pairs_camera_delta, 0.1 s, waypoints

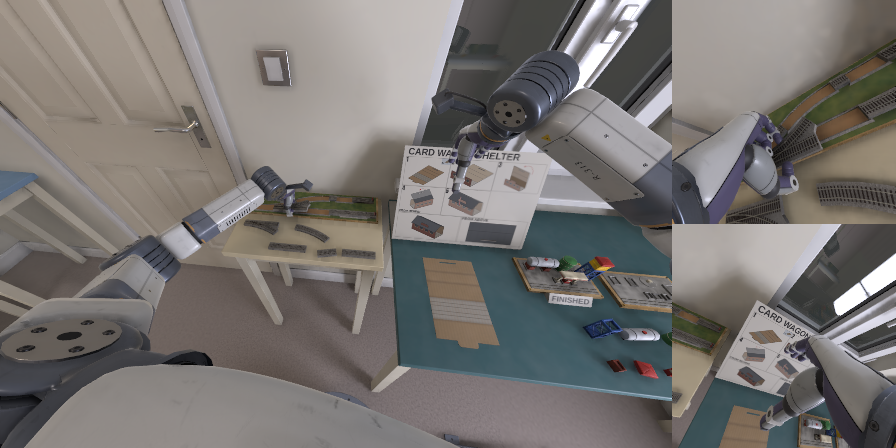R 272 -118 509, 0 67 74, 31 -71 64, 96, tips 15 -12 123, 21 106 124, 4 106 125, -13 107 122, -28 104 102. L -160 -56 819, 4 67 74, 1 74 -67, 18, tips 17 -24 107, 17 -69 108, 6 -45 62, -10 -43 56, -22 -42 51. Camera 607, 0 -67 -74

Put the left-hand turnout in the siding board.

R: position x=+0 y=+0 z=+0 rotation rx=+0.0 ry=-0.1 rz=-0.1 | L: position x=-47 y=-14 z=+14 rotation rx=+0.4 ry=-0.9 rz=+2.6 grip=-15 thumb thumb_x=+1 thumb_y=-7 thumb_z=-2 index index_x=+1 index_y=+7 index_z=-2 middle middle_x=+0 middle_y=+1 middle_z=+0 ring ring_x=+0 ring_y=-1 ring_z=+0 little little_x=+0 little_y=+0 little_z=+0
